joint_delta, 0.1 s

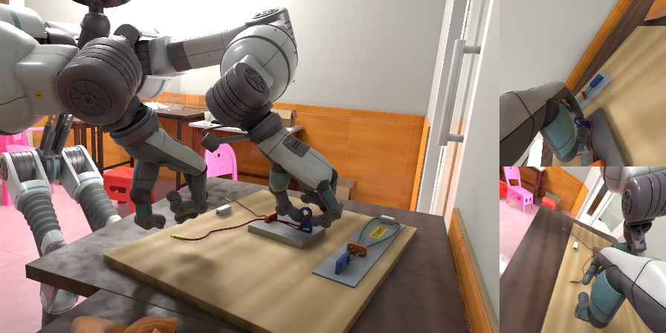R joints 118 52 -80 90 112 -68 -50, 782 -207 830, 0 -1 -100, 12 99 -1, 8, tips 24 38 133, 26 78 136, 9 54 92. L joints 139 11 -115 79 63 -81 78, 907 -4 824, -2 35 -94, -98 -19 -5, 8, tips 23 -37 134, 27 -74 135, 9 -56 79. Torso joints 269. Base. Camera 1256 -577 1078, -63 74 -24, 75 66 6

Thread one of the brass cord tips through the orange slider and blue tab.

R499500500500500501500501t501500500i500500500m500500500 L507497493498510502496492t502493498i501505498m500500500 T501 B500500500
